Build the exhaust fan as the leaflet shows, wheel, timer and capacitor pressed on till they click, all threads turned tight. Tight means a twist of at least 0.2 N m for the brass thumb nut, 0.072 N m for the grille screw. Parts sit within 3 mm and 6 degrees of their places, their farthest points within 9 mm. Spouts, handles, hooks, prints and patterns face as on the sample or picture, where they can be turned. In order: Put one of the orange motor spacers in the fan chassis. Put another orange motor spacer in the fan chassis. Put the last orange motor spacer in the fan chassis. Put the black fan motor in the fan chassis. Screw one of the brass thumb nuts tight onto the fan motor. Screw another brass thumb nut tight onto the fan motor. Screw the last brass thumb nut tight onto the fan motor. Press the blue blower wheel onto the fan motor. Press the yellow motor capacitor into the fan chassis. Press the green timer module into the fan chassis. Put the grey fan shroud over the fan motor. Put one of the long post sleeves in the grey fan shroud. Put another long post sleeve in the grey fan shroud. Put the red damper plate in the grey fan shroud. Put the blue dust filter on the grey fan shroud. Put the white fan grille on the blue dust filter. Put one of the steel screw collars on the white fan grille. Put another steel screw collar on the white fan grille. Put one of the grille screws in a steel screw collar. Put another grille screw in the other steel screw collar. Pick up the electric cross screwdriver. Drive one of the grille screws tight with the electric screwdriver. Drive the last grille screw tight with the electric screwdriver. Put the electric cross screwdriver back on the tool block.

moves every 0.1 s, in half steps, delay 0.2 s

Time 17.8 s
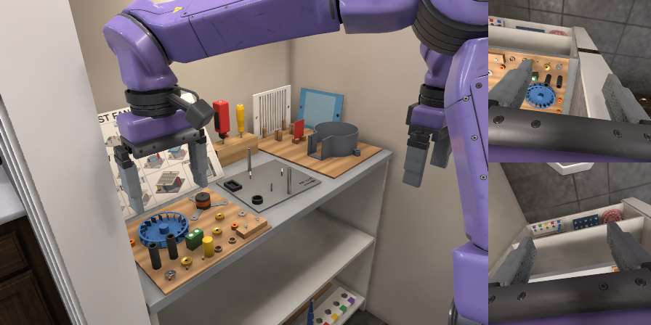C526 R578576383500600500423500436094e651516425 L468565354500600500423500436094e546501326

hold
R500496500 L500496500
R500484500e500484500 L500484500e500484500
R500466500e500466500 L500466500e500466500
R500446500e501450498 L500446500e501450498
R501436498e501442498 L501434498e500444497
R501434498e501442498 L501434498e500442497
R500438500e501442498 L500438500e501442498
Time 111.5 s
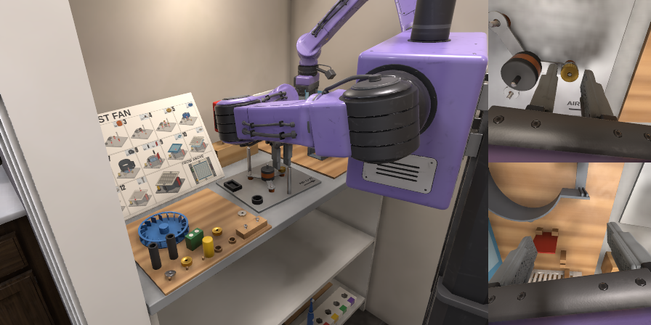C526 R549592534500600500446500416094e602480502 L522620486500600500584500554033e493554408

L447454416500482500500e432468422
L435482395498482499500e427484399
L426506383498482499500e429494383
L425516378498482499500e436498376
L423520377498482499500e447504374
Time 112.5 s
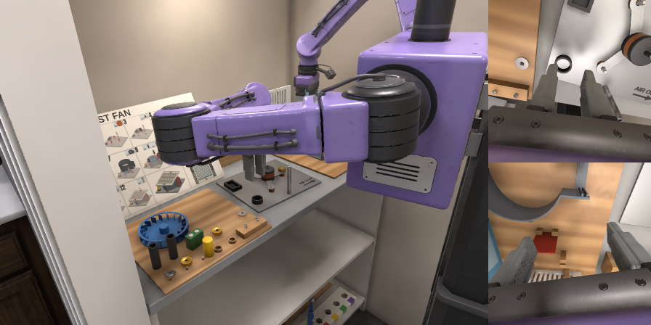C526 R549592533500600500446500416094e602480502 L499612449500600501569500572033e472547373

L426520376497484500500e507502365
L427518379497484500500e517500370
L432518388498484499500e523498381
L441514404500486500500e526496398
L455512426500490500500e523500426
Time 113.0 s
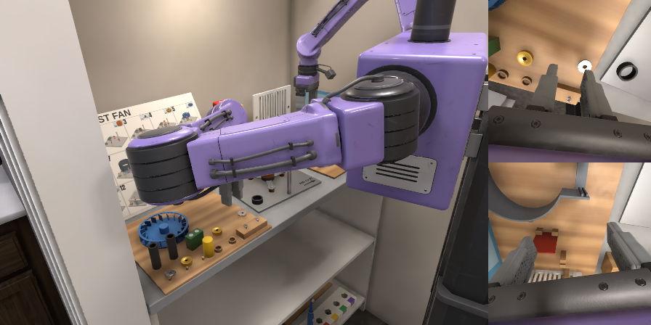C526 R549592533500600500446500416094e602480502 L483615425500600500561500579033e471548346

L468508448499492502500
L482506470
L492502484
hold
hold
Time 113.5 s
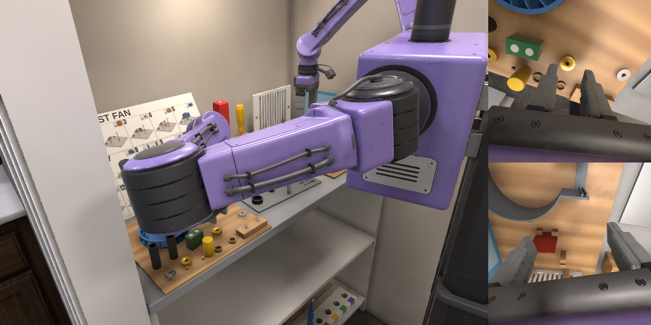C526 R549592533500600500446500416094e602480502 L476617413500600500556500583033e475547330

hold
hold
L499514502
L497528500
L497546500
L498554499501500498500
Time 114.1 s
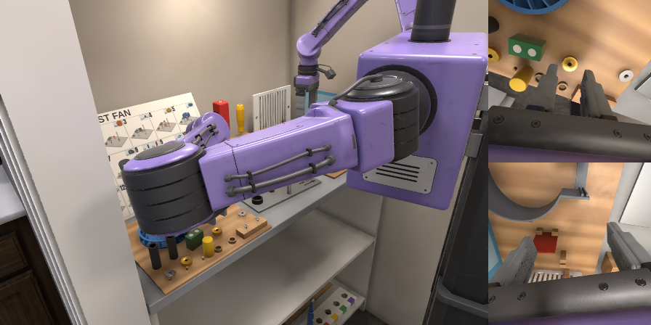C526 R549592533500600500446500416094e602480502 L475618412500600500556500583033e476547330

L498552499
L500542500
L501526498500500500500
L500512500
hold
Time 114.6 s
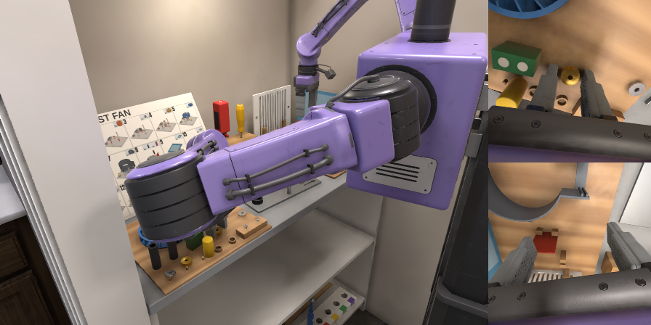C526 R549592533500600500446500416094e602480502 L475628412500600500556500583033e476551331

L500500500500500500467
L500500500
hold
hold
hold
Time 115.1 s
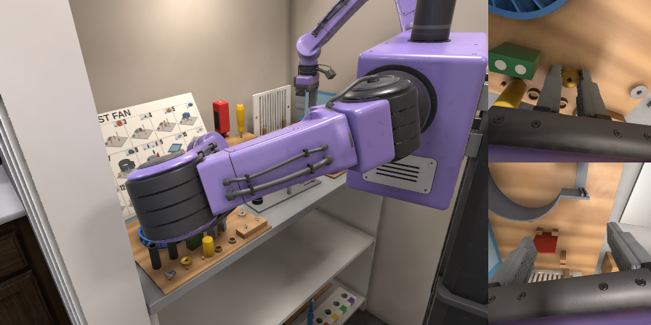C526 R549592533500600500446500416094e602480502 L475629412500600500556500583024e476551332

hold
L502486501
L503474507
L510468534500496500500e489494529
L518474564500494500500e481500558
L529480597500492500500e476508593
L536482619500492500500e475504617
L539482631500490500500e482506629
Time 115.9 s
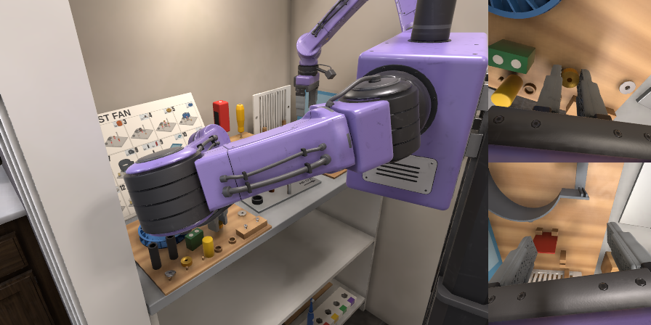C526 R549592533500600500446500416094e602480502 L476625416500600500554500584024e474550335

L541480635500490500500e490500635
L543482633502490501500e500500635
L543482633502490501500e510498635
L541482635502490501500e519494632
L543480636503488500500e531498632
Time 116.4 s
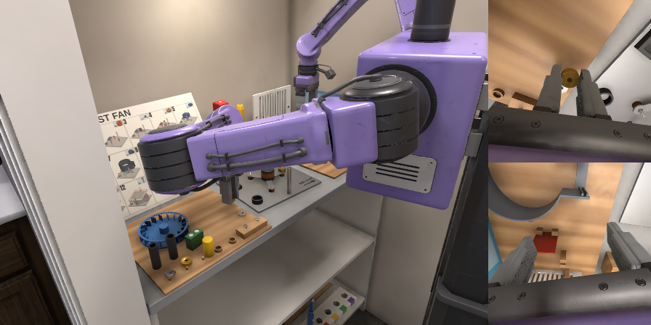C526 R549592533500600500446500416094e602480502 L484621441501600499549500587024e471551360

L541480635503490500500e540498629
L541482632503490500500e550500626
L537488620502490501500e555500615
L532494604502490501500
L522506572
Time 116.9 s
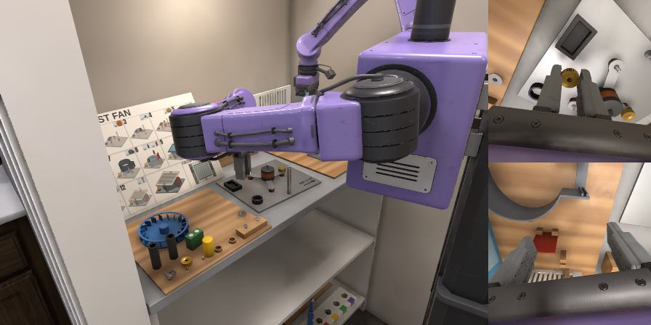C526 R549592534500600500446500416094e602480502 L492618468501600499543500590024e477550386

L513518544
L504518518
hold
L500504500500498500500
L500502500
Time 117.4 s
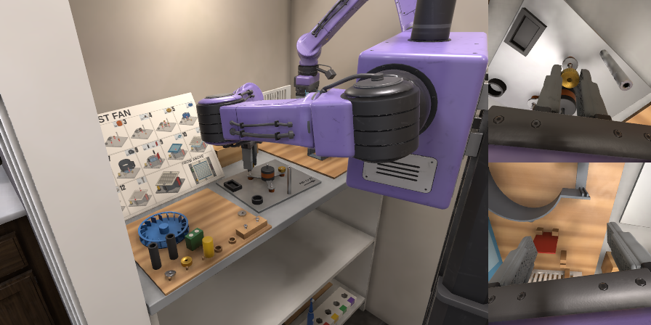C526 R549592534500600500446500416094e602480502 L497619482500600500539500592024e485551400

hold
hold
L498502499
L498506499
L498512499
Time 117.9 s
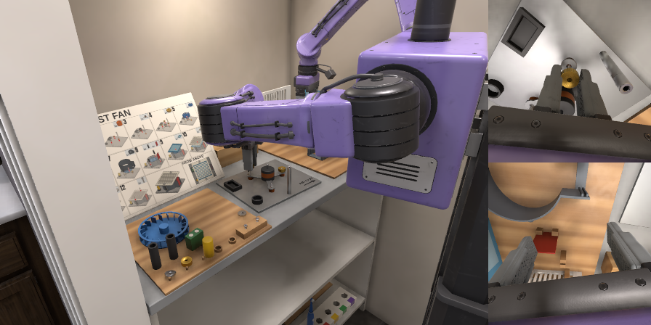C526 R549592534500600500446500416094e602480502 L497620483500600500538500593024e486551401

L500514500
L500514500
L500514500
L500514500
L500514500
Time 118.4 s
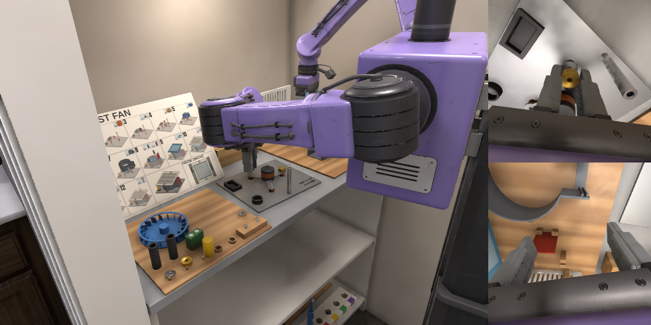C526 R549592533500600500446500416094e602480502 L497622482500600500538500593024e486552401

L500510500
hold
hold
L503502500501542498500e499512494
L503502500501586498500
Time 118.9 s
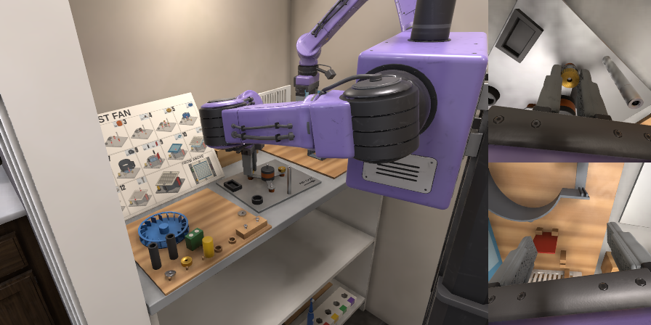C526 R549592533500600500446500416094e602480502 L496624482500600500538500593024e486553401

L503502500500622500500e503528495
L503502500500634500500
L501502498500638500500
L501502498501640498500e502522494
L501502498500642500500
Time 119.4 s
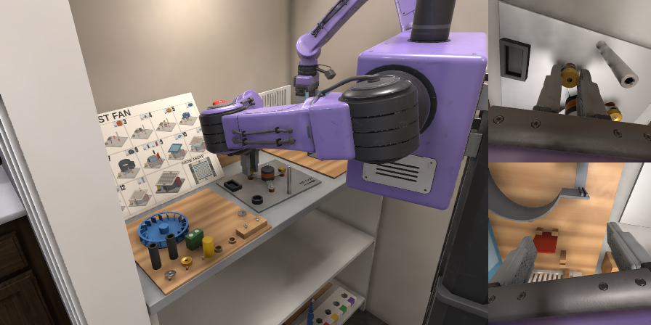C526 R548592533500600500446500416094e602480502 L496624482500600500579500561024e487556400

L501502498500634500510e505524496
L501502498500598500508
L500500500500556500500
hold
L499500502500500500500
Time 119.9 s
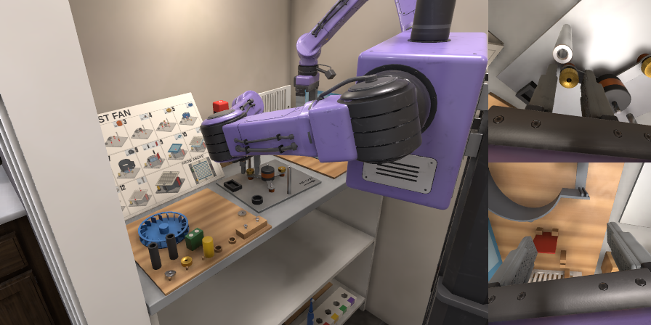C526 R549592533500600500446500416094e602480502 L497624482500600500597500475032e487560400

L500500500500458500500
L500500500500412500500e497490500
L500498500500378500500
L501500498500362500500e496486502
L500500500500358500500
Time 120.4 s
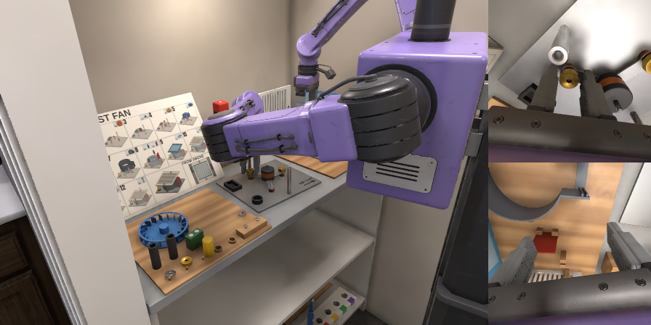C526 R549592533500600500446500416094e602480502 L496624483500600500599500483032e487559400

L500500500501356498500e496482502
L500500500500356500500
L498498499500354500500e498480503
L500500500500354500500
L500500500500356500500e499484504
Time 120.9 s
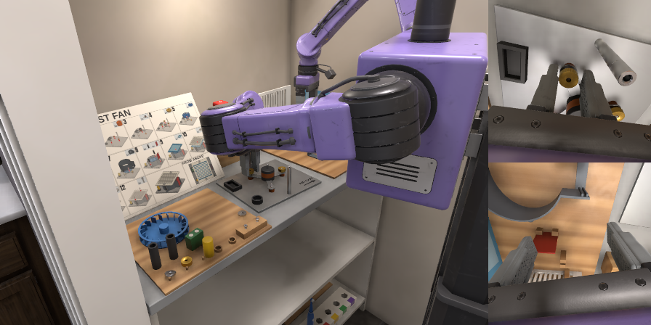C526 R549592533500600500446500416094e602480502 L496624483500600500570500571032e487555400

L500498500500356500500
L501500498500356500500e500480507
L500498500500354500500
L501500498500354500500e499476502
L500498500500356500500
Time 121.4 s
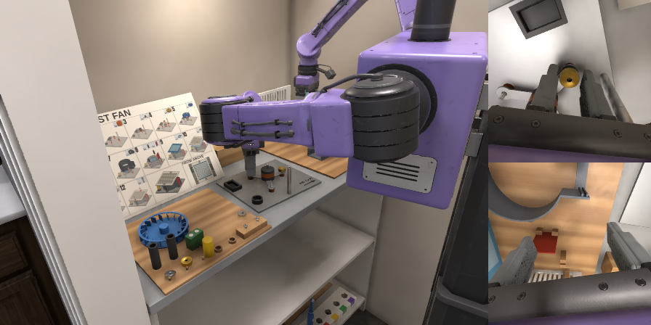C526 R549592533500600500446500416094e602480502 L496624483500600500478500598032e486551401

L500500500501356498500e501476508
L500500500501356498500
L498500499500354500500e503476507
L498500499500356500500
L500498500498356499500e505474506
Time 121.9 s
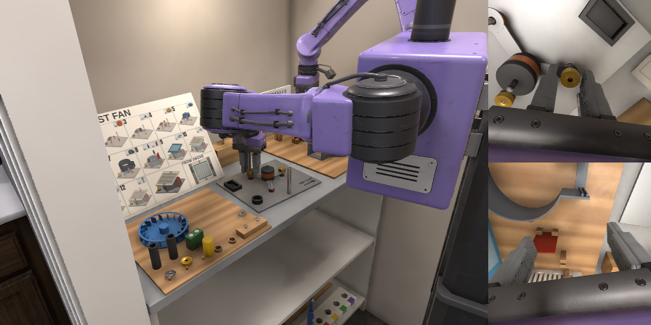C526 R549592533500600500446500416094e602480502 L497624483500600500406500534032e486546403

L500498500500356500500
L500498500500354500500e509468511
L500500500500354500500
L501500498501354498500e507472507
L500500500500356500500
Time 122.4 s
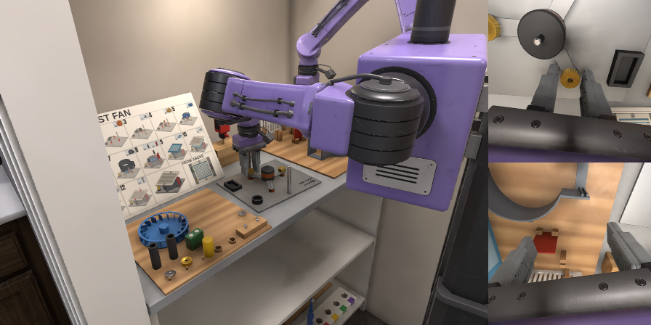C526 R549592533500600500446500416094e603481502 L496624483500600500420500440032e488540405

L501500498500356500500e512472511
L500498500500356500500
L500500500500360500500
L498500499500384500500e514478512
L498500499500414500500
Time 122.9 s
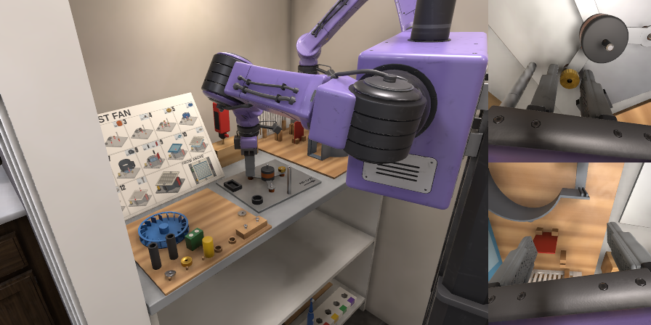C526 R549592533500600500446500416094e602480502 L497624482500600500507500400032e490534407

L498500499500450500500
hold
hold
L500500500500498500469
hold
